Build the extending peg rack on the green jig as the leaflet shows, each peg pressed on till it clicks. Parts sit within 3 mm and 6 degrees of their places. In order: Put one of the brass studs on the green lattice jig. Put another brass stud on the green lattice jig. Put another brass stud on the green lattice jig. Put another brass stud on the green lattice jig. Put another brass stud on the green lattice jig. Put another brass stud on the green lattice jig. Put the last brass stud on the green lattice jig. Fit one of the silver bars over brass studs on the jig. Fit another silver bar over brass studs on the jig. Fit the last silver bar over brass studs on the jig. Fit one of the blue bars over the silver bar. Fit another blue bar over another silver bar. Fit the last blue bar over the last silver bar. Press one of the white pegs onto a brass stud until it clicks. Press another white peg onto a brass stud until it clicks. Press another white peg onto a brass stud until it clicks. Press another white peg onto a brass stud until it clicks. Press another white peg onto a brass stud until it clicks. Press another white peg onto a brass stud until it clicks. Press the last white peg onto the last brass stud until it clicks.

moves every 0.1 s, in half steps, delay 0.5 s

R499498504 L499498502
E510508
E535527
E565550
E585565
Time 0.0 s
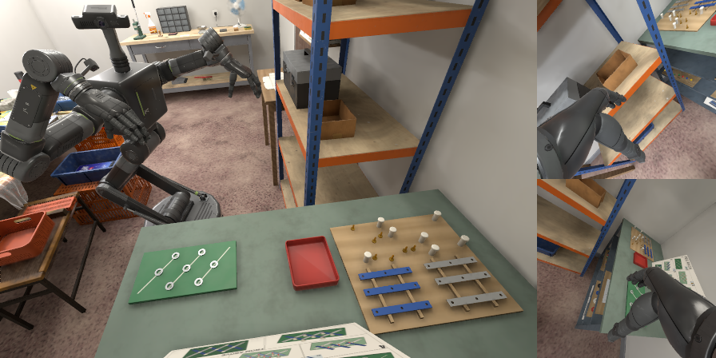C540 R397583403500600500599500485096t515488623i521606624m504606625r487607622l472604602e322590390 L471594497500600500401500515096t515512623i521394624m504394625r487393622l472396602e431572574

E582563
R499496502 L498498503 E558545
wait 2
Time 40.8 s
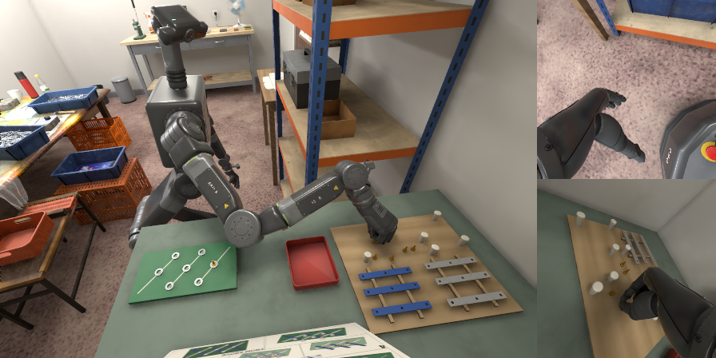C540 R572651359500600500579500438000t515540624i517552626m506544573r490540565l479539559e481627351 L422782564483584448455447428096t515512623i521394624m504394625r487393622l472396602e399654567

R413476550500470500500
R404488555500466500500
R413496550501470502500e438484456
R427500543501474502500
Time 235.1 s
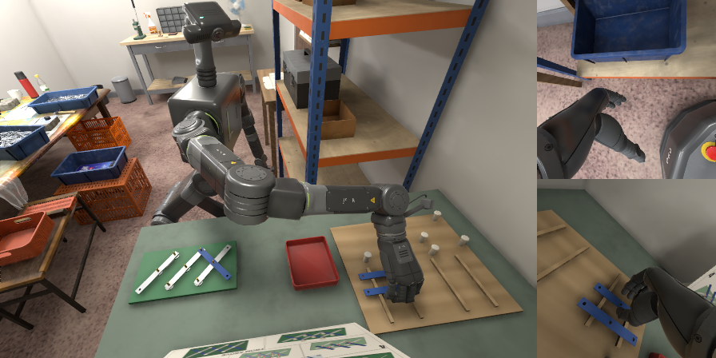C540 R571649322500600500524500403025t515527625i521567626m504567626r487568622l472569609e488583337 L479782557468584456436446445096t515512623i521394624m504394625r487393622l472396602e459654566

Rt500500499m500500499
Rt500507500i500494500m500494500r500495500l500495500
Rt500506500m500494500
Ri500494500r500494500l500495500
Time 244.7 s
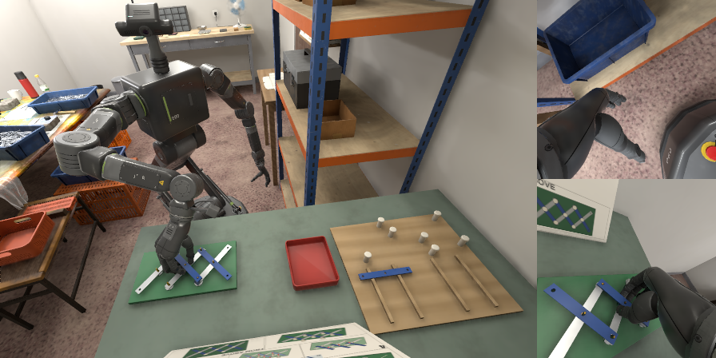C540 R436650340505600495447499415016t516530626i521563627m504560626r487557622l473557609e373583384 L468782574449584480416446488096t515512623i521394624m504394625r487393622l472396602e456654593

R498482500t500501500
R498464500
R500452500m500500499e498476502
R500452500e495472503
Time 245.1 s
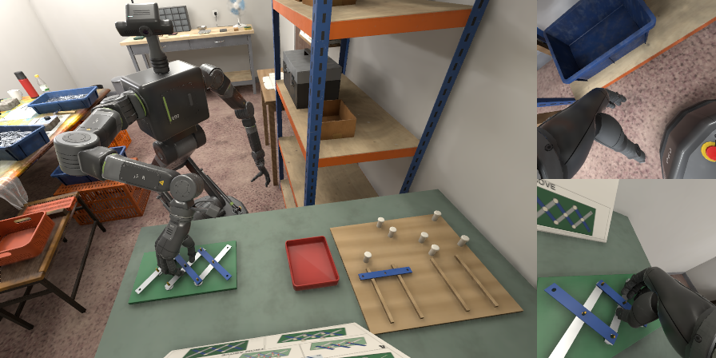C540 R436650340505600495447499415026t515526625i521567625m504567626r487567622l472568609e373583384 L468782574449584480416446488096t515512623i521394624m504394625r487393622l472396602e456654593

R500468500
hold
hold
hold
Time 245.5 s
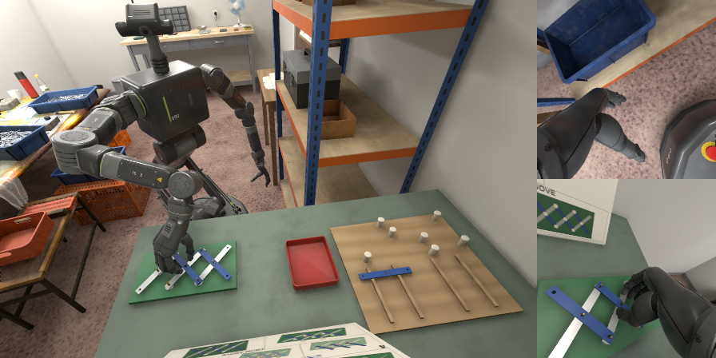C540 R436646340506600495447499415025t515527625i521567625m504567626r487568622l472569609e372582384 L468782574449584480416446488096t515512623i521394624m504394625r487393622l472396602e456654593

R501498476503486503500
R505498452505472505500
R504498435506464510500
R505498440506466510500
R503498460503476507500
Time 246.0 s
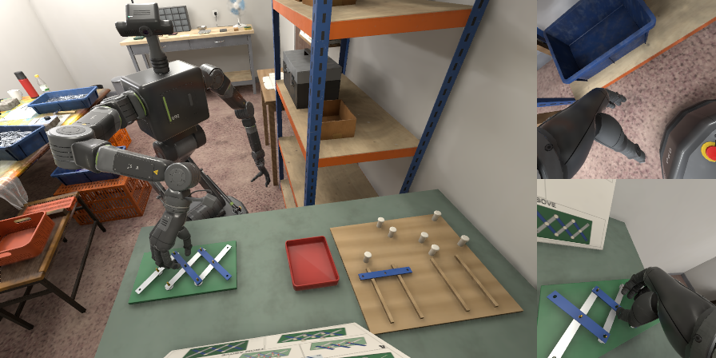C540 R436641340505600495447499415025t515527625i521567625m504567625r487568622l472569609e372579384 L468782574449584480416446488096t515512623i521394624m504394625r487393622l472396602e456654593

hold
hold
hold
hold
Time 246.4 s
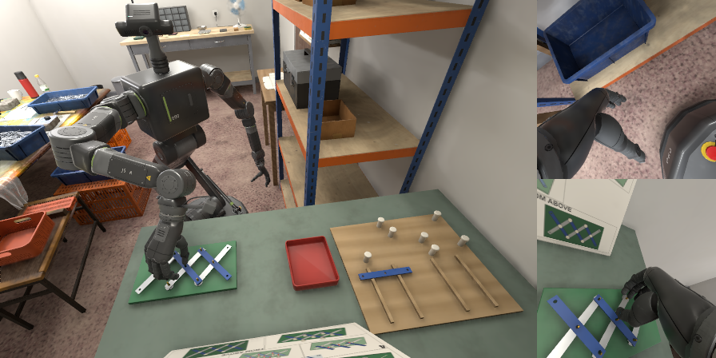C540 R437641331502600499462500408025t515527625i521567625m504567625r487568622l472569609e372579384 L468782574449584480416446488096t515512623i521394624m504394625r487393622l472396602e456654593

B503499503
B510495513
B521490527
B533485541
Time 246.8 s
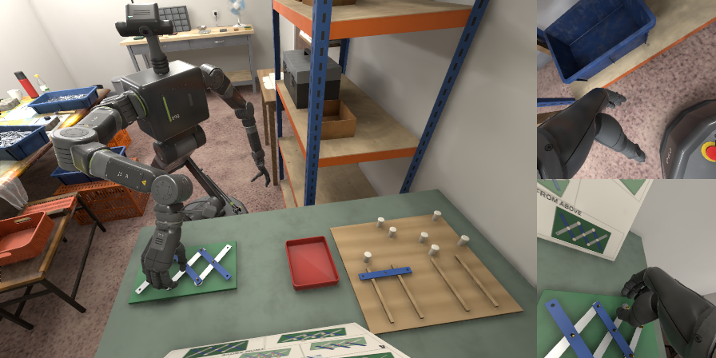C540 R437641328500600500469500405025t515527625i521567625m504567625r487568622l472569609e373580384 L468782574449584480416446488096t515512623i521394624m504394625r487393622l472396602e456654593

R504508491502500501500 B543481553
B552477564
B558475571
B560474574
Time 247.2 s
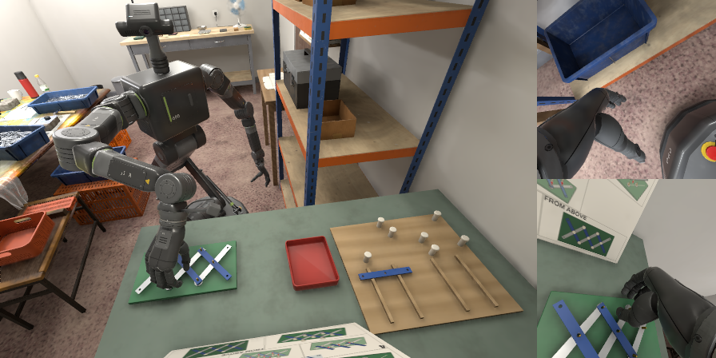C540 R440640328500600499470499405025t515527625i521567625m504567625r487568622l472569609e375580382 L468782574450584479417447487096t515512623i521394624m504394625r487393622l472396602e456654592

B562474577
B560475575
B556477569
B550479562
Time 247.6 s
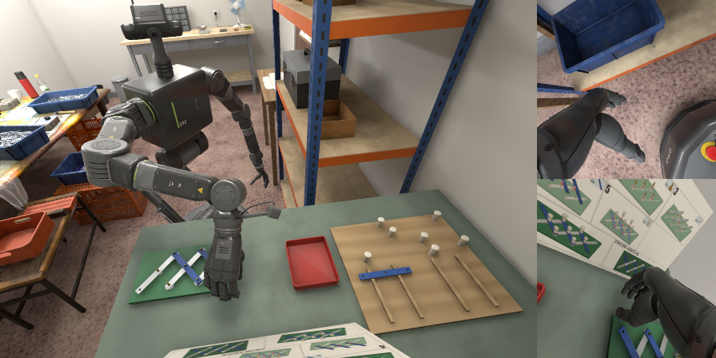C540 R475641321500600500484500401025t515527625i521567625m504567625r487568622l472569609e404580366 L467782569453584472419446475096t515512623i521394624m504394625r487393622l472396602e452654585

B541482551
B531485539
B520490525
B509496511
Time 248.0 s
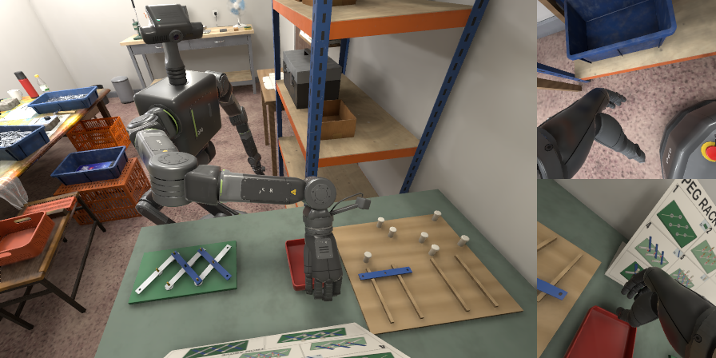C540 R528641321500600500506500400025t515527625i521567625m504567625r487568622l472569609e448580350 L467782561460584463427447458096t515512623i521394624m504394625r487393622l472396602e448654574

hold
hold
hold
hold
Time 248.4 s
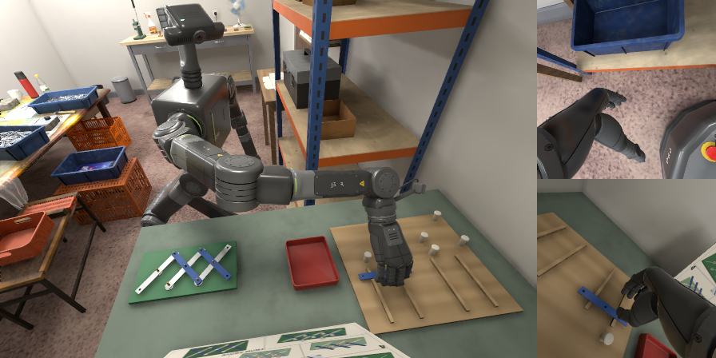C540 R568642329500600500522500403025t515527625i521567625m504567625r487568622l472569609e482580344 L468782556467584457435446446096t515512623i521394624m504394625r487393622l472396602e447654566

hold
hold
hold
hold
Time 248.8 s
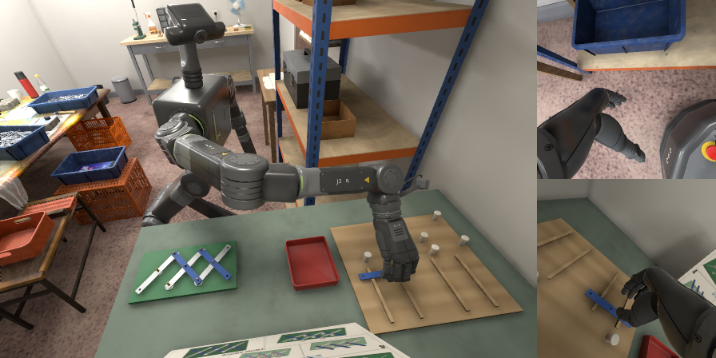C540 R570641330500600500523500403025t515527625i521567625m504567625r487568622l472569609e486580344 L468782556468584456435447446096t515512623i521394624m504394625r487393622l472396602e447654565

R502518510
R504540518
R504554518
R503550508
R501538501500498500500
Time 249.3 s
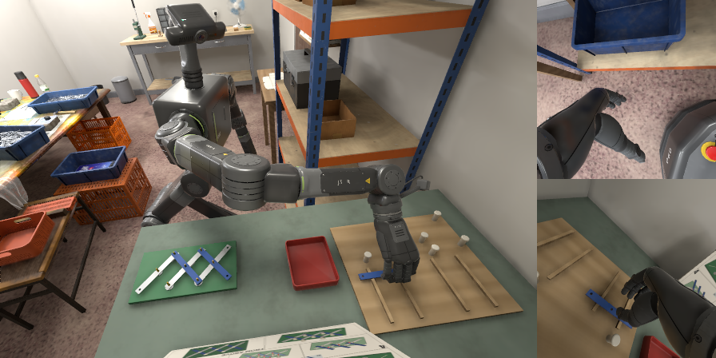C540 R570641330500600500523500403025t515527625i521567625m504567625r487568622l472569609e486580344 L468782556467584456435446446096t515512623i521394624m504394625r487393622l472396602e448654565

R500528500
R497514500
hold
hold
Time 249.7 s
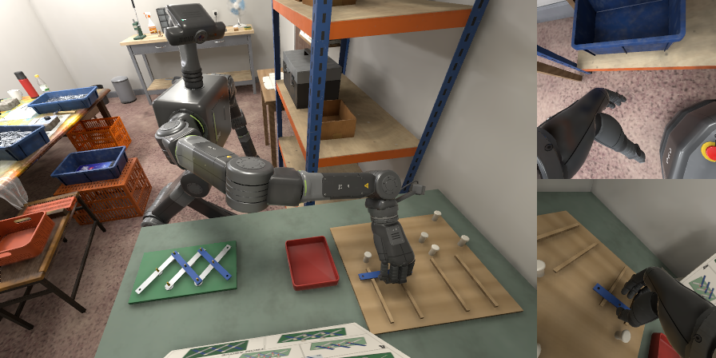C540 R571647332500600500523500403025t515527625i521567625m504567625r487568622l472569609e488583345 L468782556467584456435446446096t515512623i521394624m504394625r487393622l472396602e448654565

hold
Rt500504500i500498500m500498500r500497500l500497500
Rt500506500i500496500m500496500r500495500l500495500
Ri500496500r500495500
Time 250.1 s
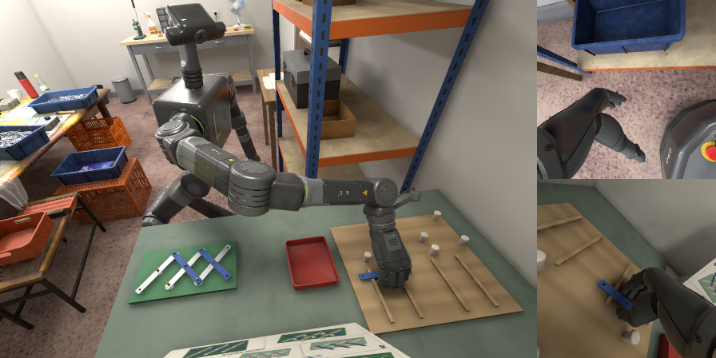C540 R571653332500600500524500403025t515527625i521567625m504567625r487568622l472569609e488586345 L468782556467584456435446446096t515512623i521394624m504394625r487393622l472396602e448654565

Rt500505500i500495500m500496500r500495500l500495500
Rt500505500i500495500m500496500r500495500l500495500
Rt500501500i500497500m500496500r500495500l500495500
Rt500500499i500501499m500496500r500495500l500495500
Rt500506498i499497499m500501500l500497500
Rt501511497i499496499m500501500
